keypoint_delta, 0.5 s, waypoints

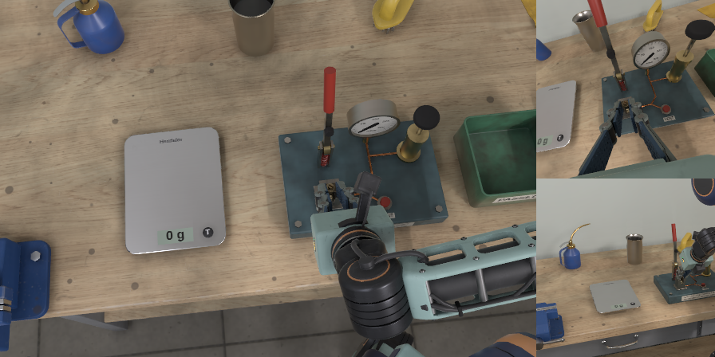R 72 780 259, -7 76 65, 99 -1 13, 15. Camera 889, -3 94 34, 100 3 0

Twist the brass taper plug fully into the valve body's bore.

R490494513515500504516501495
